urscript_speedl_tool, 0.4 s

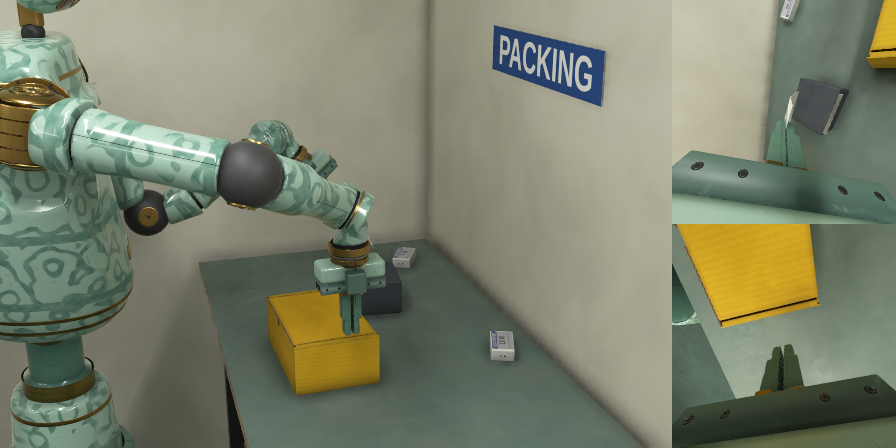R 11 639 1360, 0 100 0, 96 -1 27, 4. L 4 550 1770, 70 71 9, -71 70 -8, 0. Base. Camera 782, -1 32 95, 100 2 0

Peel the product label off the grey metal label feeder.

speedl(in_tool([-0.001, -0.001, 0.074, 0.00, 0.00, 0.00]), a=5) # right
rq_move(239) # right
speedl(in_tool([-0.001, 0.052, 0.054, 0.00, 0.00, 0.00]), a=5) # left
rq_move(255) # left
set_base([0.000, 0.000, 0.000])
